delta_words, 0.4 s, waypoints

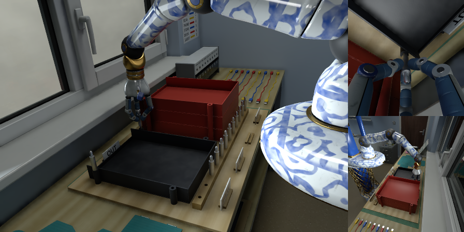R -160 414 899, -6 100 2, -96 -7 26, 8, tips 0 -13 146, 10 6 146, -10 6 146. Base. Camera 519, -4 42 90, 100 8 0

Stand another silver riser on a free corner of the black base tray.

R down 9 close 8t500514493i482490488m518490488 B500500500
